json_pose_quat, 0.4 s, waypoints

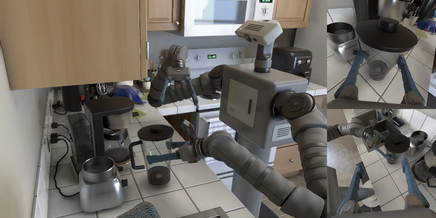R 363 -67 1192, 31 72 -62, 92 -39 0, 124. L 489 55 1051, 50 -76 -41, -83 -55 0, 107. Camera 811 843 1559, -36 -86 -37, -92 38 1
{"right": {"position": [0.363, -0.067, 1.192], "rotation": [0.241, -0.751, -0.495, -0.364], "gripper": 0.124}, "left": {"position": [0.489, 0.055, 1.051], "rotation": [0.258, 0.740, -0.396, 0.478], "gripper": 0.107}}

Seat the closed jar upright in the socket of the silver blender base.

{"right": {"rotation": [0.240, -0.751, -0.495, -0.364]}, "left": {"position": [0.543, 0.062, 1.183], "rotation": [0.243, 0.739, -0.344, 0.525], "gripper": 0.098}}
